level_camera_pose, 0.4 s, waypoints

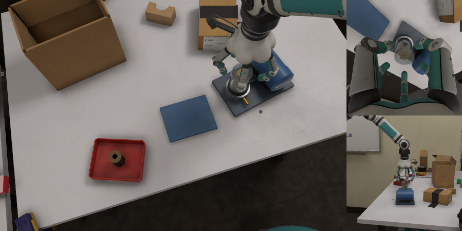R 137 651 397, 0 100 1, 100 0 7, 80, tips 0 -48 146, 46 -15 146, 29 39 147, -27 39 146, -45 -14 147. Camera 791, -6 92 39, 100 6 0
R534663349500600501600500507080t500500500i500500500m500500500r500500500l500500500

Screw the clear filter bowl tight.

R534644349500600500600500507115t500482500i517495500m510516500r489515500l482493500
